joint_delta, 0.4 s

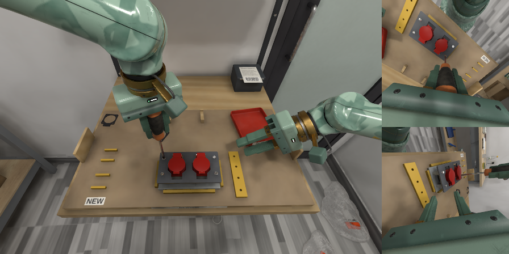R joints 80 67 -90 118 138 -49 38, 401 -141 122, -1 82 -57, -1 57 82, 42. L joints 139 19 -124 115 141 -71 122, 396 75 200, 1 1 -100, -43 90 0, 29. Torso joints 319. Base. Head 0 50. Camera 150 0 500, 64 0 -77, 0 -100 0

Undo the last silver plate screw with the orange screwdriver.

R500501500501499500501500 L498508513501503481462471 B500500500
